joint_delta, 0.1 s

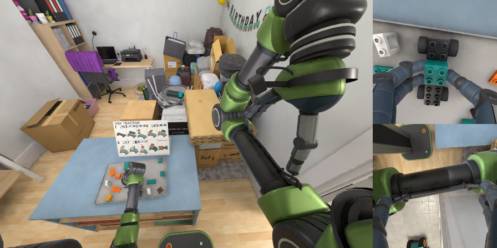R joints -5 79 126 -3 115 2, 275 -200 1501, 0 0 -100, 100 0 0, 126, tips 0 -75 146, 12 74 147, -12 74 147. L joints 2 -3 100 -39 -97 -92, 437 299 835, 0 -3 -100, -9 100 -3, 26, tips 0 23 144, 12 -20 146, -12 -21 146. Torso joints 693. Base. Camera 114 -7 1703, 71 -6 -70, -8 -100 0

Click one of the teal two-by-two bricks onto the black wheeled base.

R500501499500499500500 L500498504500497497502t500501500i500498500m500498500 B500500500
